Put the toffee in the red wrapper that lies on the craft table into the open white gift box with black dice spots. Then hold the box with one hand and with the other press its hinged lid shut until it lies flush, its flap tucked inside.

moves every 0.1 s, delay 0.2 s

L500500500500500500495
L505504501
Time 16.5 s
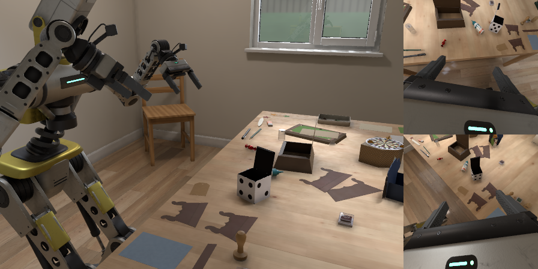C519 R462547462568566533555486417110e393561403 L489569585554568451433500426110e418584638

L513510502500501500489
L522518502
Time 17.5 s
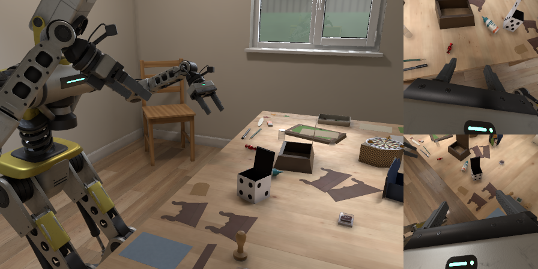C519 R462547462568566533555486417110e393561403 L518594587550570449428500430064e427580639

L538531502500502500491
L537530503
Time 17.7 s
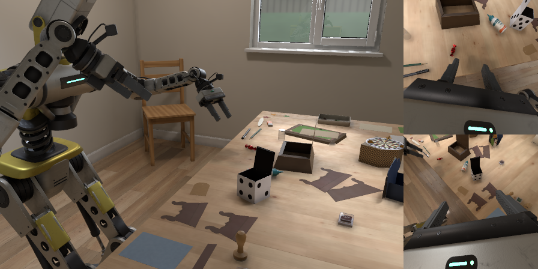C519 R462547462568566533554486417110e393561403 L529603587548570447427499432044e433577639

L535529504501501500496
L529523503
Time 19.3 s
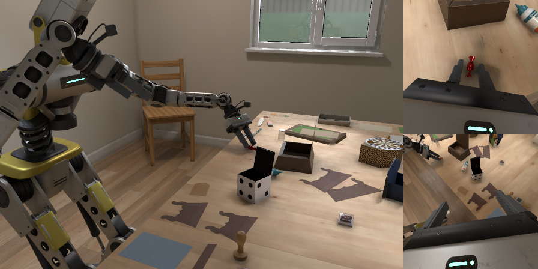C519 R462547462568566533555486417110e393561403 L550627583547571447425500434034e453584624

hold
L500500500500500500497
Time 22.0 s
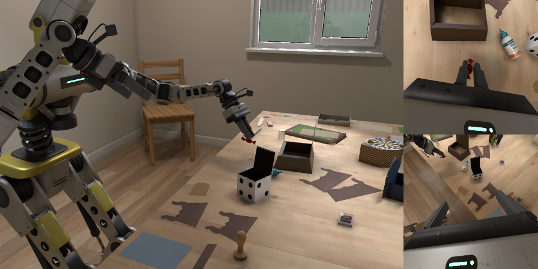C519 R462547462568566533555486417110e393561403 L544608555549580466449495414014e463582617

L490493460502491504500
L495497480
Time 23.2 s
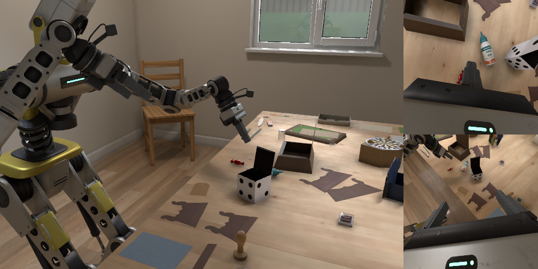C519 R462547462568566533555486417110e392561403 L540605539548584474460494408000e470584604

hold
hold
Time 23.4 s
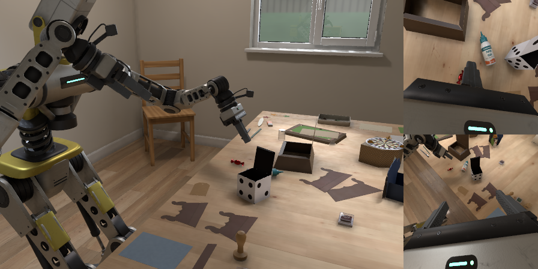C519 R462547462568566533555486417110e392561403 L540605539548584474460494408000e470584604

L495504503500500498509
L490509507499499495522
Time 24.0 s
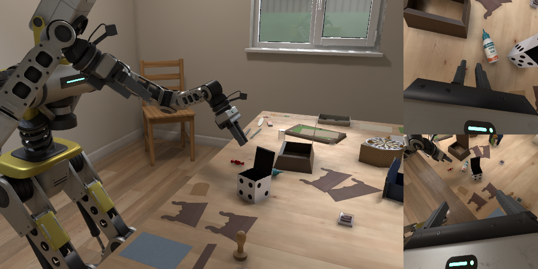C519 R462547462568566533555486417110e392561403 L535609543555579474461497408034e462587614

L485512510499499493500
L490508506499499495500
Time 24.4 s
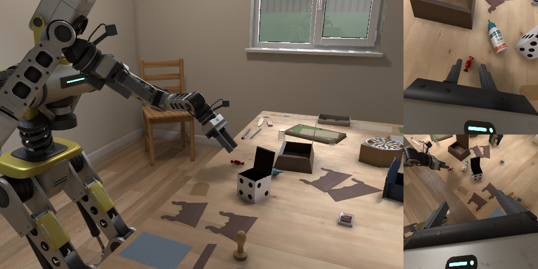C519 R462547462568566533555486417110e392561403 L527615548565571473462499407040e453587623

hold
hold
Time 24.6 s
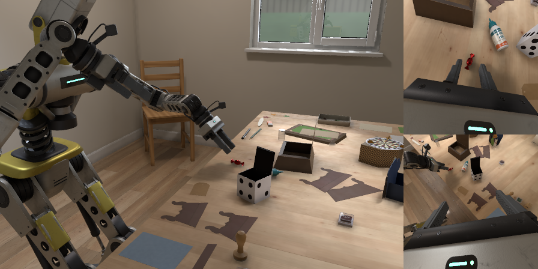C519 R462547462568566533555486417110e392561403 L527616548566570473462500407040e452587623

L504508498500500500497
L508515496500500500496
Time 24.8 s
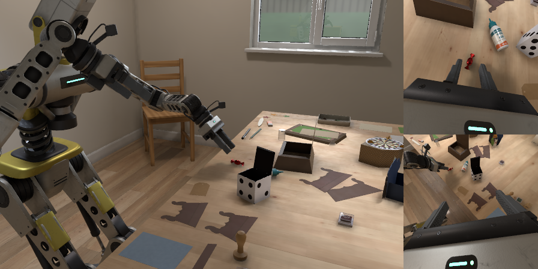C519 R462547462568566533555486417110e392561403 L527616548566571473462500407040e452587623

L511518496500500500497
L511518496
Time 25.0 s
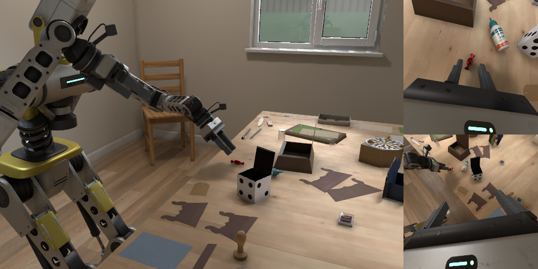C519 R462547462568566533555486417110e392561403 L529620547566571473462500407034e452589621

L510517496
L508514496
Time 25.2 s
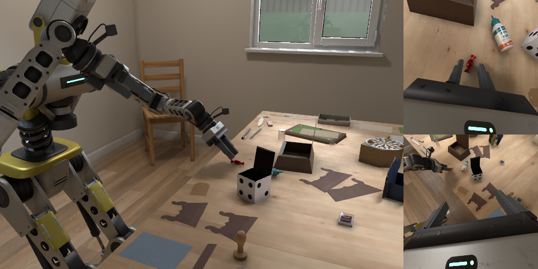C519 R462547462568566533555486417110e392561403 L531623546566571473463500407034e453591619

L504508498
L501502500
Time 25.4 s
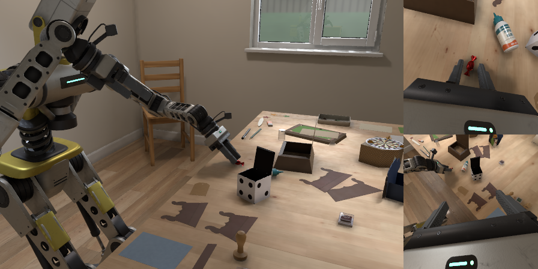C519 R462547462568566533555486417110e392561403 L533626546566571473462500407034e453592617

hold
L500500500500500500497
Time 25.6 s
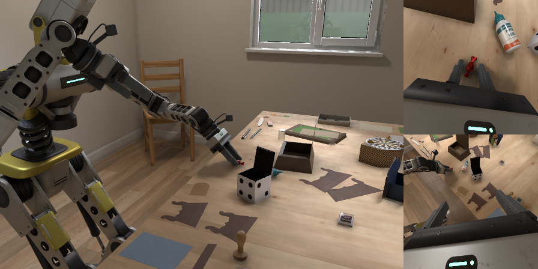C519 R462547462568566533555486417110e392561403 L533627545566571473462500407034e453593617

L500500500500500500496
hold
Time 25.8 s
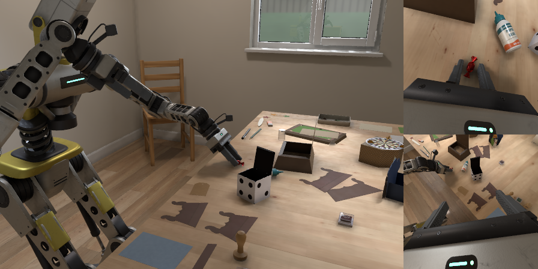C519 R462547462568566533555486417110e392561403 L533627545566571473462500407030e453593617

L500500500500500500497
L500500500
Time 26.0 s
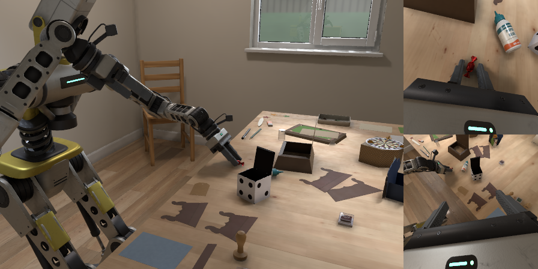C519 R462547462568566533555486417110e392561403 L533627545566571473462500407030e453593617

L500500500500500500497
hold
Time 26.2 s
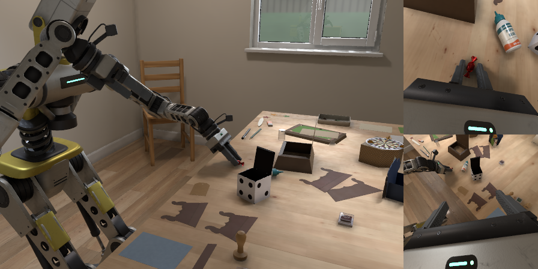C519 R462547462568566533555486417110e392561403 L533627545566571473462500407027e453593617

L500500500500500500497
hold
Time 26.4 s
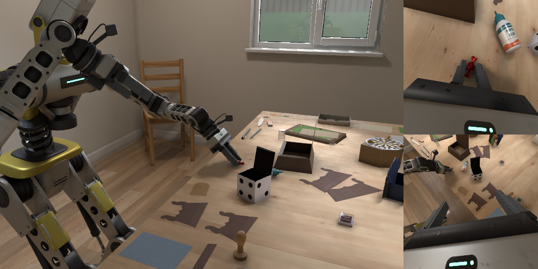C519 R462547462568566533555486417110e392561403 L533627545566571473462500407021e453593617

L500500500500500500497
hold
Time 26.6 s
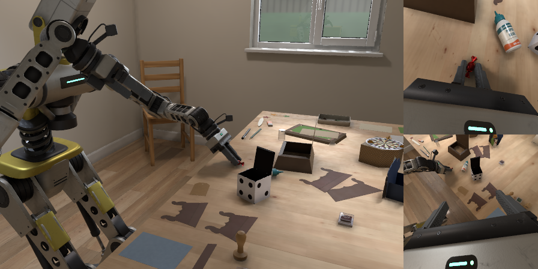C519 R462547462568566533555486417110e392561403 L533627545566571473462500407018e453593617

L500500500500500500497
hold
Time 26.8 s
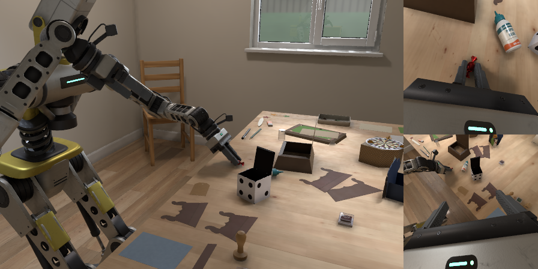C519 R462547462568566533555486417110e392561403 L533627545566571473462500407017e453593617

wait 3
L500490498500499501500
L500479494501497503500
L499470485501495505500
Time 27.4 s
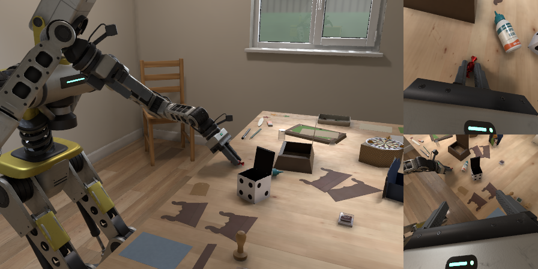C519 R462547462568566533555486417110e392561403 L533627545565571473463500407017e453592617

L498467475501494506500
L497469466501492507500
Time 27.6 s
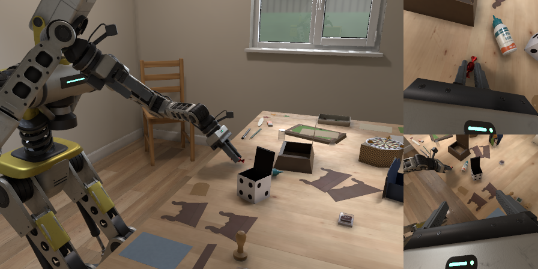C519 R462547462568566533555486417110e392561403 L533619542564573477466499406017e457592613

L495474460501491508500
L495479456501491509500e532488451
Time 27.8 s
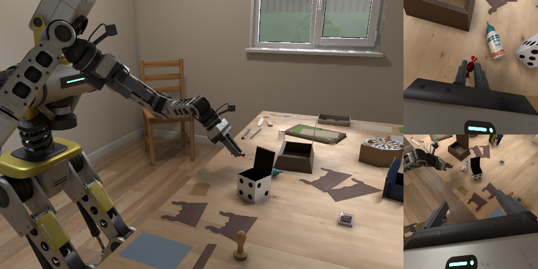C519 R462547462568566533555486417110e392561403 L533614537562576479470498405017e463593604

L495483454501491509500e533475456
L494486454501491509500e530470457
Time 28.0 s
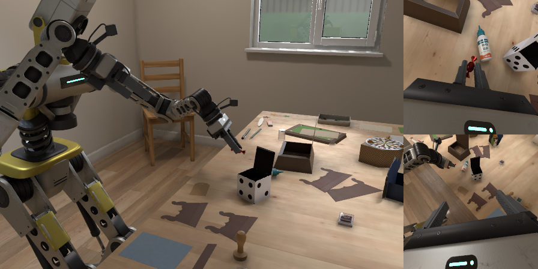C519 R462547462568566533555486417110e393561403 L531608528558580484477497403017e470591593

L493488453501491509500e524469455
L494488453501491508500e520466453
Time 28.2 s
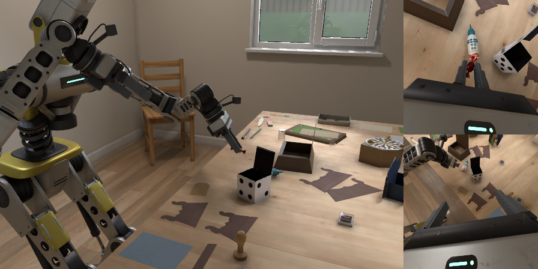C519 R462547462568566533554486417110e392561403 L530605518553584489484497401017e477584583

L494488452501491508500e515462453
L495488452500491509500e508463450
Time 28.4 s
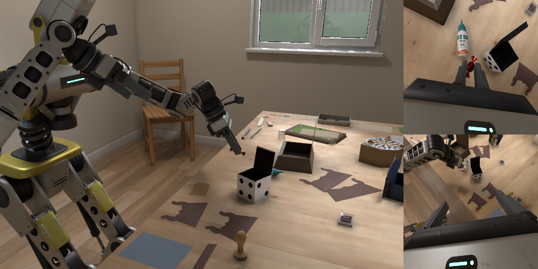C519 R462547462568566533554486417110e393561403 L528602505547588494493497400017e481577573

L498490455500491509500e500469445
L507499467501491509500
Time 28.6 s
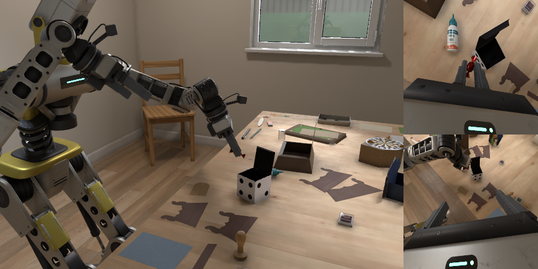C519 R462547462568566533554486417110e393561403 L527599494542591498501498400017e483568561

L516508481501491509500
L517511496500493506500
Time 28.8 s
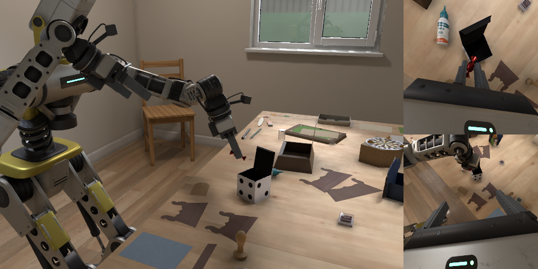C519 R462547462568566533554486417110e393561403 L528598486535594502508499400017e482563550

L513511506499497503500
L508507507
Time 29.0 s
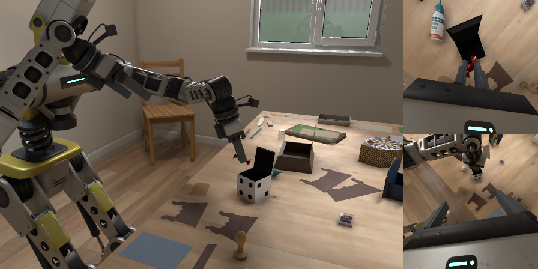C519 R462547462568566533554486417110e393561403 L531600485530595504513500401017e480560544

L503503503500500500500
L501501500
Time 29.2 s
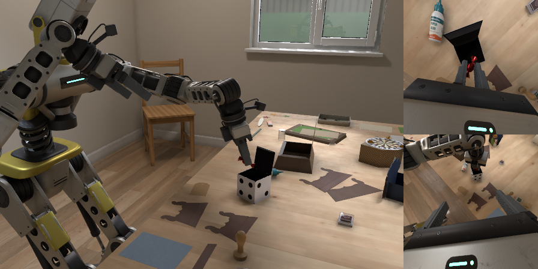C519 R462547462568566533555486417110e393561403 L534602486529596504515500401017e480560544

hold
hold
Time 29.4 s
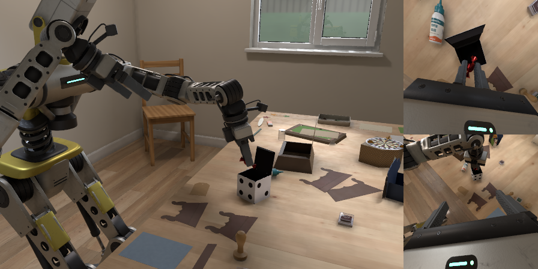C519 R462547462568566533555486417110e393561403 L534602486529596504515500401017e480560544

L500500500
L500502500
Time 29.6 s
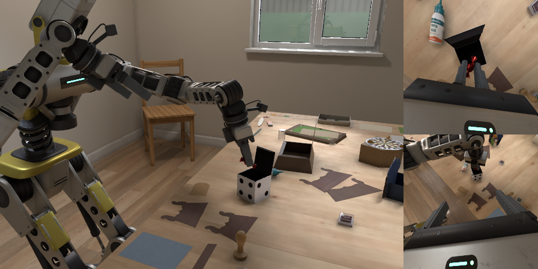C519 R462547462568566533555486417110e393561403 L534602486529596504515500401017e480560544

L503510501
L507519501
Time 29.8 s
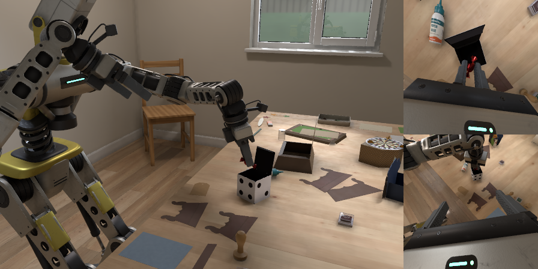C519 R462547462568566533555486417110e393561403 L534603486529596504515500401017e480561544

L509526501
L509530501
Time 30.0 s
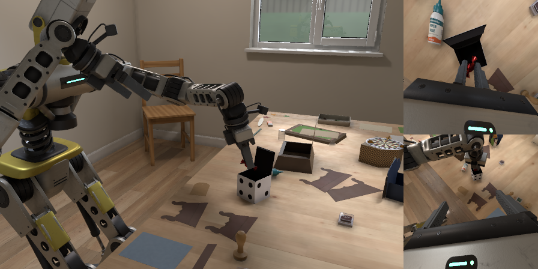C519 R462547462568566533555486417110e393561403 L536608487529596504515500401017e479562544

L509530501
L509527501
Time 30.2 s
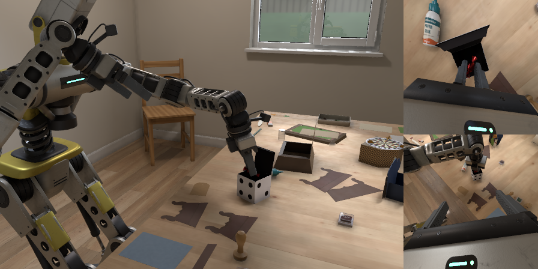C519 R462547462568566533555486417110e393561403 L538615487529596504515500401017e478563542

L507522501
L505516501500500500505
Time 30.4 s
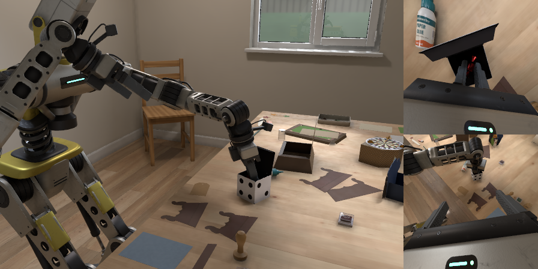C519 R462547462568566533555486417110e393561403 L540621487529596505515500401017e477564539

L502509500
hold
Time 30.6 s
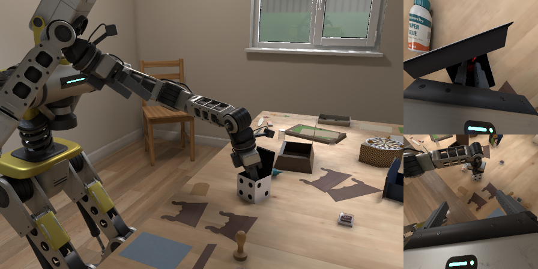C519 R462547462568566533555486417110e393561403 L541623488529596505515500401019e475564537

L500500500
hold
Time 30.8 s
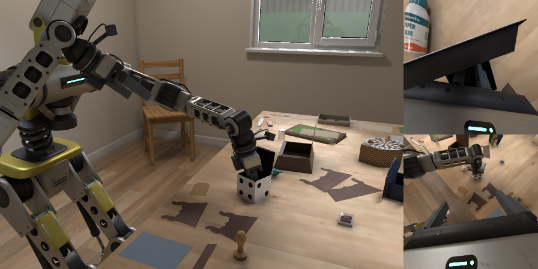C519 R462547462568566533555486417110e393561403 L541624487529596504515500401022e475564536

hold
L497489499
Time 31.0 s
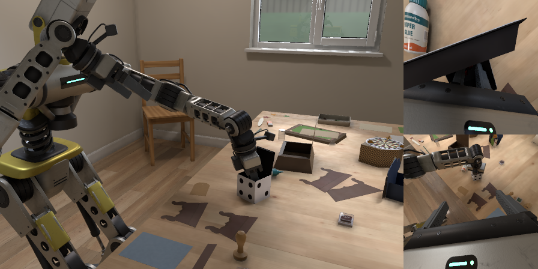C519 R462547462568566533555486417110e393561403 L541624487529596504515500401022e475564536

R501501500 L494477499
R506507502501500499500 L490464499
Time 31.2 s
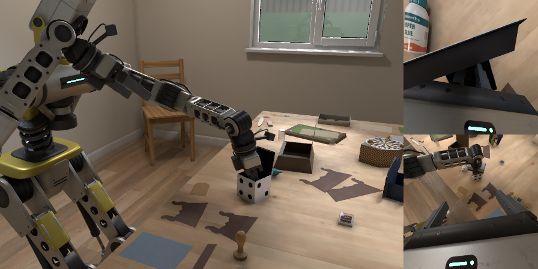C519 R462547462568566533555486417110e393561403 L540621487529596504514500401022e476564538

R514515503503499498497 L487457498500501500500
R522524505504498497500 L491457499502506498500
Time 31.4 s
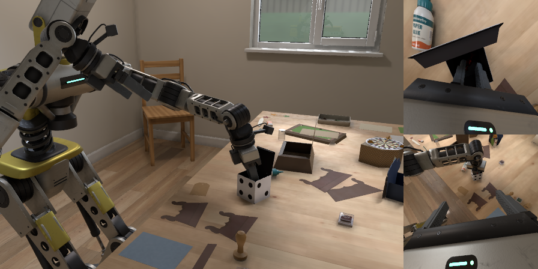C519 R463548462568565534555486417110e392562404 L538615487529596504515500401022e478563541

R528530506505498496500 L496462500504512496500
R532533507506498495500 L501469500504515495500
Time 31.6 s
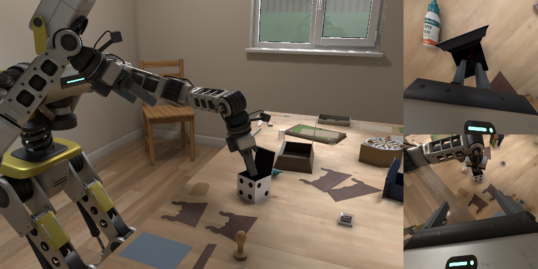C519 R469555464569562538556488418107e392567405 L536603487532595504508502400022e480561544

R533534507507498494495 L503476499505516495497
R533535507507498494500 L505478500505516495500
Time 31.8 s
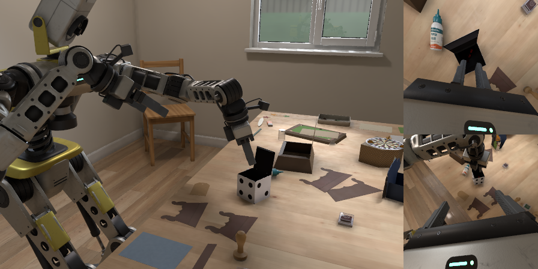C519 R475561465570558541556489418107e392573407 L536598487535594503499504400022e481558547

R533535507506498495500 L506480501505517494500
R533535507506498495500 L510484505505517494500
